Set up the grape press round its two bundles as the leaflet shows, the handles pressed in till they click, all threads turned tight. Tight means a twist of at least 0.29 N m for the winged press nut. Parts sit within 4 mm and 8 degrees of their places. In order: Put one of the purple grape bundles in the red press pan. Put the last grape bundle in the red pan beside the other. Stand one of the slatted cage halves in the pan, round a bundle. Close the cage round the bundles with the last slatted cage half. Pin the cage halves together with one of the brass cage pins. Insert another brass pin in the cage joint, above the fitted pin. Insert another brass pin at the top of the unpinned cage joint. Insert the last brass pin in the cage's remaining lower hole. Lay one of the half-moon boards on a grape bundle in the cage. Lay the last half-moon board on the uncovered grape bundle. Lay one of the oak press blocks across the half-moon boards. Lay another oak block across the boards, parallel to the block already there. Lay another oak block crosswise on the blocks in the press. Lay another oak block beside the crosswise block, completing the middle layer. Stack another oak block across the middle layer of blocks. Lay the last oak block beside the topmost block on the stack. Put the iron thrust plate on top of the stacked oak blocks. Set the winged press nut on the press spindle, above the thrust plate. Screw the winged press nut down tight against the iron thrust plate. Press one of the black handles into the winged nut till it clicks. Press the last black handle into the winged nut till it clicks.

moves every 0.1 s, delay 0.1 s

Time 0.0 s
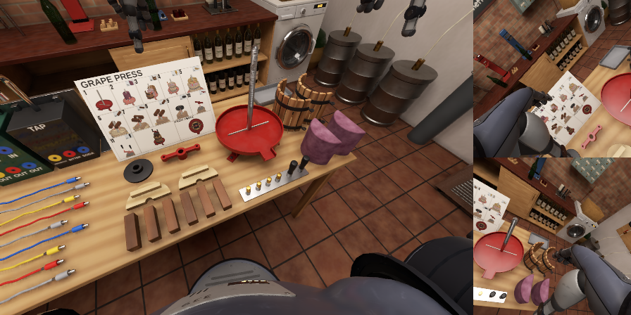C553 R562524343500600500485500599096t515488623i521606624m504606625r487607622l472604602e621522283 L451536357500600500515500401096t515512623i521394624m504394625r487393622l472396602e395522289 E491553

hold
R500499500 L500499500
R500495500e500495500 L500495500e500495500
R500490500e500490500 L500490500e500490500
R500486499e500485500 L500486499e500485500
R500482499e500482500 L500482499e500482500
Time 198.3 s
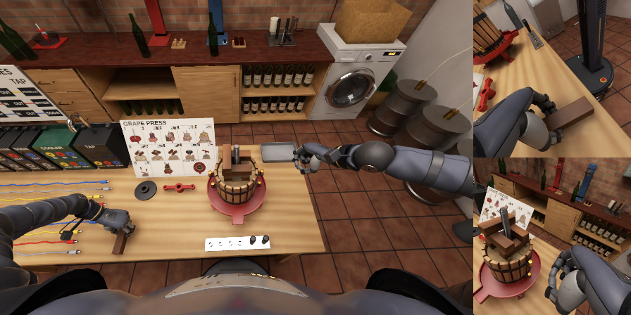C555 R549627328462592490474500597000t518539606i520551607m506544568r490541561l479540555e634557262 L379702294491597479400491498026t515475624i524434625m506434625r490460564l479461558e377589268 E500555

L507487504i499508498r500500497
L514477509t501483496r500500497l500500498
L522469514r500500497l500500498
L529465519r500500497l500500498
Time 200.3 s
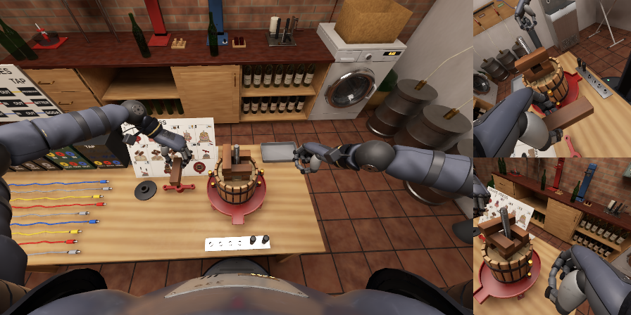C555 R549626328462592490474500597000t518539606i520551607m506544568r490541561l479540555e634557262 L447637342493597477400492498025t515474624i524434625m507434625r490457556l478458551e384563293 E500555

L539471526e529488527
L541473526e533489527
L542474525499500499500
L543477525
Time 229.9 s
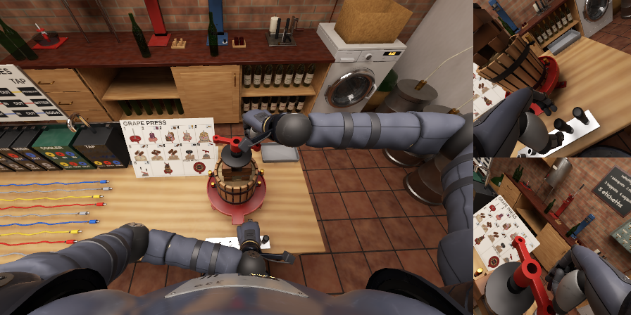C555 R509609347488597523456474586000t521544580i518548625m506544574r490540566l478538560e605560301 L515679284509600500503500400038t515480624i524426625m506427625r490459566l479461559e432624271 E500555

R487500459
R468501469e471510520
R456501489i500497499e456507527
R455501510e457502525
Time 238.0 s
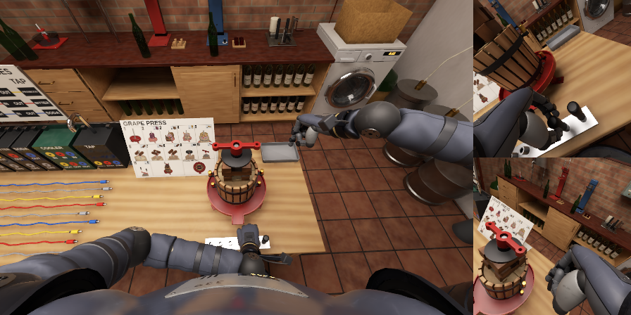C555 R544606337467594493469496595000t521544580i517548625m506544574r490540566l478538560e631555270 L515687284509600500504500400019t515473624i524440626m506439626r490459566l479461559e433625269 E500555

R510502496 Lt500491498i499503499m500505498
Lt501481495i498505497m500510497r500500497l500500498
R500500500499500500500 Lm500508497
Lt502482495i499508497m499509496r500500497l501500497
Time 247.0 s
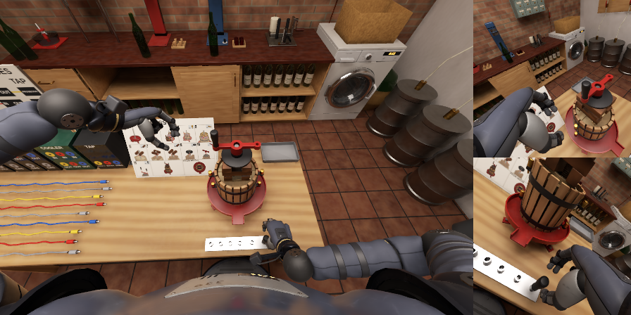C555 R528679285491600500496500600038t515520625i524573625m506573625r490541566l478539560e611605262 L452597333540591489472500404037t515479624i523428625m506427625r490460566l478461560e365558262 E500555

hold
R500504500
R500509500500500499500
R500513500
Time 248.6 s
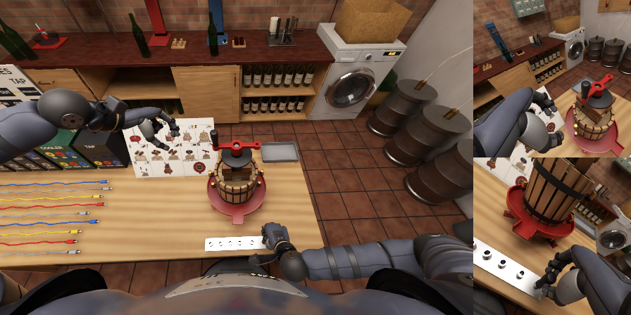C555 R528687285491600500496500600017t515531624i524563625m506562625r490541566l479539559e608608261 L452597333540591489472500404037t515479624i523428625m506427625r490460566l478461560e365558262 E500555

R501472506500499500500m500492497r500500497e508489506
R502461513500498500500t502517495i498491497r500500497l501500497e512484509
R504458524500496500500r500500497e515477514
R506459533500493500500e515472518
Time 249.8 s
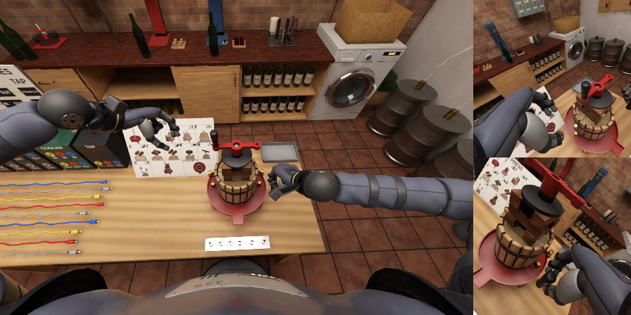C555 R533643319492600498472500596016t515532624i524563625m507562625r491541557l479540552e622576278 L452597333540591489472500404037t515479624i523428625m506427625r490460566l478461560e365558263 E500555

R496450524500492500500
R494449521500492500500
R490448518
R486449516
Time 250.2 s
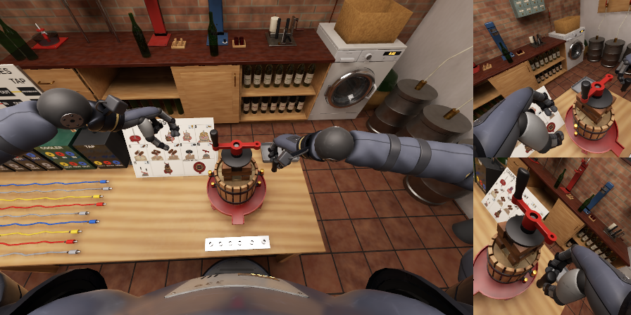C555 R532618331492600497459499591015t515532624i524563625m506561625r490542556l478541551e622564283 L452597333540591489472500404037t515479624i523428625m506427625r490460566l478461560e365558262 E500555

R483450515e486478522
R481453514499501500500e483478523
R479465511e482483522
R479480508500500500500e482490519
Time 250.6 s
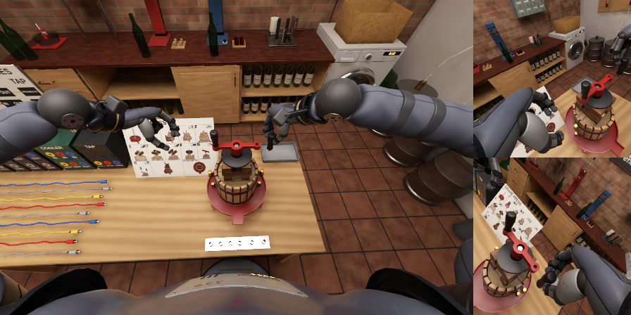C555 R525597338492600497458500591015t515532624i524563625m506561625r490542556l478541551e616555292 L452597333540591489472500404037t515479624i523428625m506427625r490460566l478461560e365558262 E500555

R482494505500498500500
R486503503500497500500
R493505501
hold
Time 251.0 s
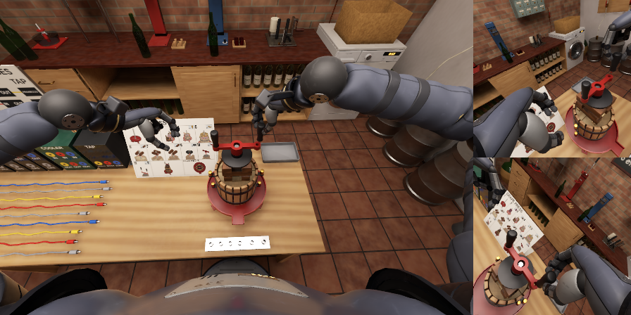C555 R517592340493600496456501590015t515532624i524563625m506561625r490542556l478541551e609553299 L452597333540591489472500404037t515479624i523428625m506427625r490460566l478461560e365558262 E500555

R500500500
R500500499
R500501499501500501500
R500503499502500501500
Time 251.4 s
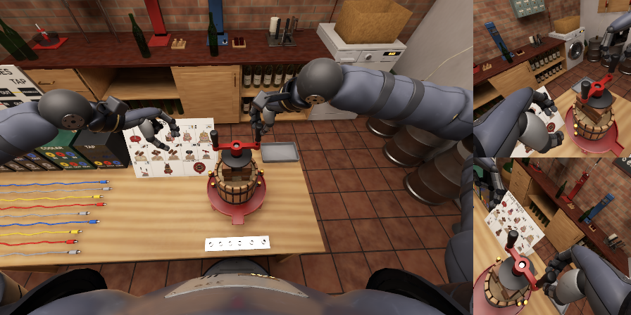C555 R516593341493600496456500590015t515532624i524563625m506561625r490542556l478541551e609553300 L452597333540591489472500404037t515479624i523428625m506427625r490460566l478461560e365558262 E500555

R501506499502500502500
R501509499
R501512499
R500512499
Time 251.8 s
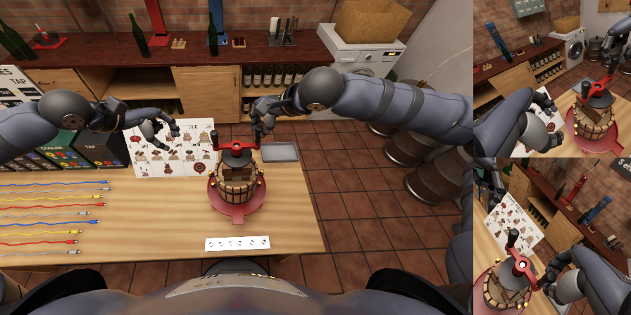C555 R516595340490600498456497590015t515532624i524563625m506561625r490542556l478541551e610556298 L452597333540591489472500404037t515479624i523428625m506427625r490460566l478461560e365558262 E500555

R500511500
R500509500
R500511499t503520493i498489496m500492497r500501500l500501500
Rt504522492i498488496m500491497
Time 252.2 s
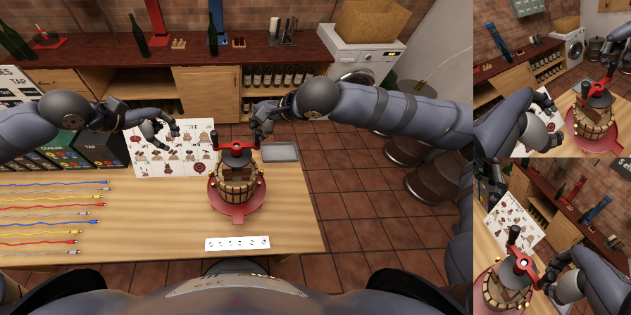C555 R516599341490599499456496590015t515532624i524563625m506561624r490542556l478541551e610558298 L452597334540591489472500404037t515479624i523428625m506427625r490460566l478461560e365558263 E500555

Rt504524491i497486495m500489496
R500506500
R500502500
R499499499 L499500501
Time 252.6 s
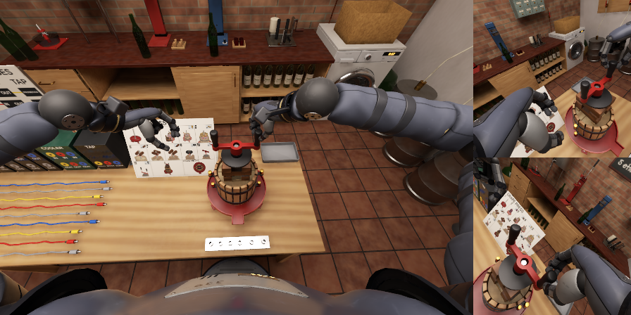C555 R516599341490599499456496590015t515533624i524563625m506562625r490543556l478542551e610558298 L452597334540591489472500404037t515479624i523428625m506427625r490460566l478461560e365558263 E500555

R499496499
R500496499
R500496499501500500500
hold
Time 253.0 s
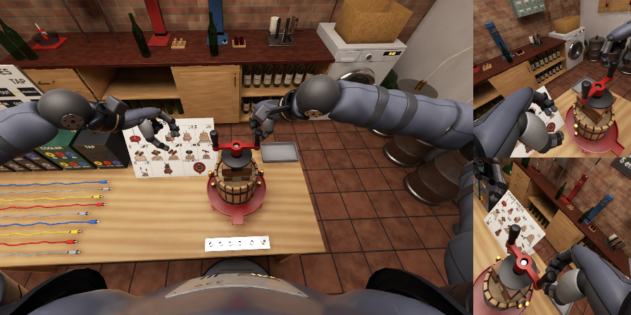C555 R516598340491600498456498590015t515532624i523563625m506562625r490543556l478542551e610557297 L452597333540591489472500404037t515479624i523428625m506427625r490460566l478461560e365558262 E500555

hold
R499498499t503518494i499489497m500491496
R499499499t501506498i500496499m500497499
Rt500499500i500501500m500501500
Rt500498500i499502500m500502500
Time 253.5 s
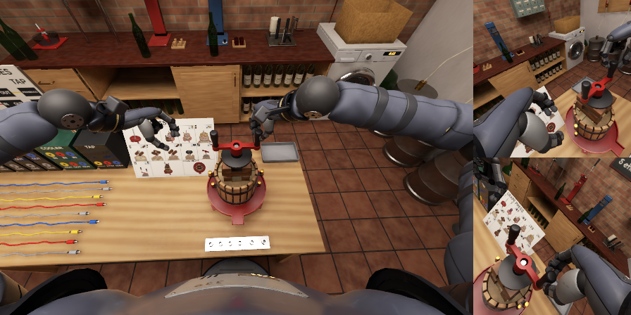C555 R516598340491600499456497590016t515532624i524563625m506562625r490543556l478542551e610558298 L452597333540591489472500404037t515479624i523428625m506427625r490460566l478461560e364558262 E500555

Rt500497500i499503500m500503500
R500499499t500497500i500504500m500504500
R502494499t500492500i500507500m500509500r500499502l501498502
R506489500499500501500i500505500m500507500r500498506l500499503
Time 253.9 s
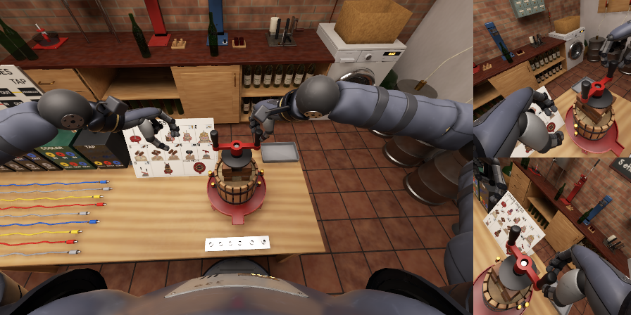C555 R516598340490600499456497590023t515528624i523567625m506566626r490543556l478542551e610558298 L452597333540591489472500404037t515479624i523428625m506427625r490460566l478461560e365558262 E500555

R515488499498501503500r500498506l500499504
R526492498496503507500r500500502l500499503e524495476
R540499496494504511500r500500502l501498504
R550506495493504514500r500500502
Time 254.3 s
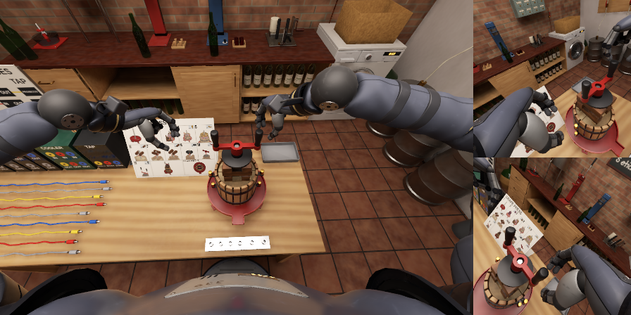C555 R522593340485599496458497591036t515522624i523572626m506573626r490541562l478540555e616555292 L452597333540591489472500404037t515479624i523428625m506427625r490460566l478461560e365558262 E500555

R552509495493504514500l501499503
R547508496493504513500r500500502
R533506497495503509500r500500502
R519503499497502505500l500501501
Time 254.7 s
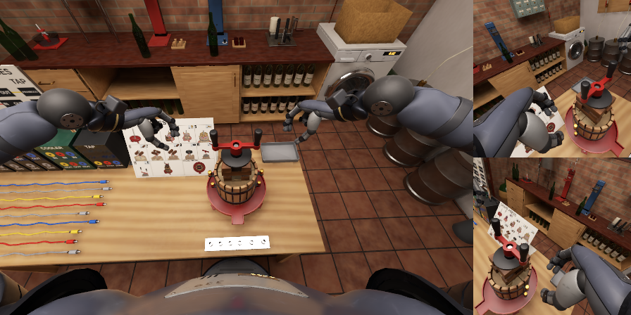C555 R542596338465593488464499593036t515521624i523572626m506573626r490541564l479538559e630556270 L452597334540591489472500404037t515479624i523428625m506427625r490460566l478461560e364558263 E500555

R507502500
R502501500499500501500
hold
hold
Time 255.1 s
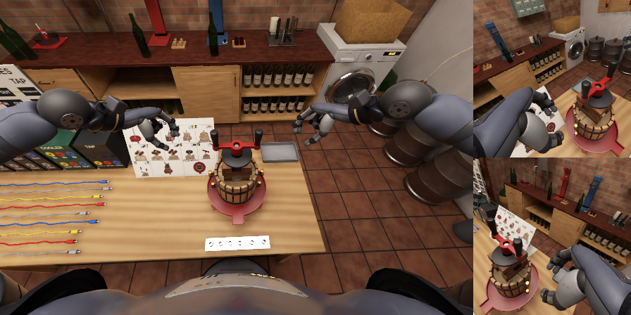C555 R547597337460591486465500594036t515521624i523572626m506573626r490541566l479539560e633556264 L452597333540591489472500404037t515479624i523428625m506427625r490460566l478461560e365558262 E500555

hold
hold
hold
hold
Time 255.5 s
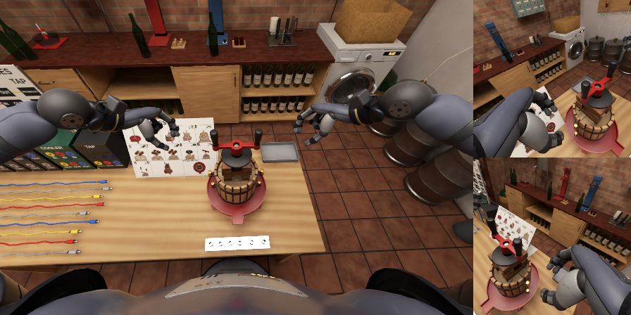C555 R548597337460591486465500594036t515521624i523572626m506573626r490541566l479539560e633556264 L452597333540591489472500404037t515479624i523428625m506427625r490460566l478461560e365558262 E500555

hold
R500500500
hold
hold
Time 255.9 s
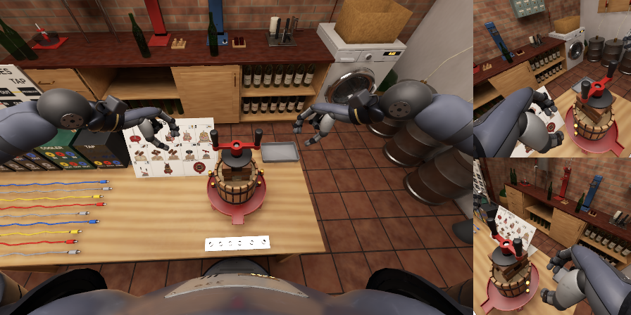C555 R547597337460591486465500594036t515521624i523572626m506573626r490541566l479539560e633556265 L452597333540591489472500404037t515479624i523428625m506427625r490460566l478461560e365558262 E500555

hold
hold
hold
hold
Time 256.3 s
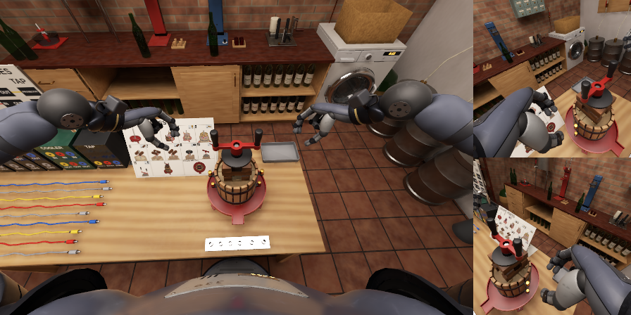C555 R547597337460591486465500594036t515521624i523572626m506573626r490541566l479539560e633556265 L452597333540591489472500404037t515479624i523428625m506427625r490460566l478461560e365558262 E500555

done
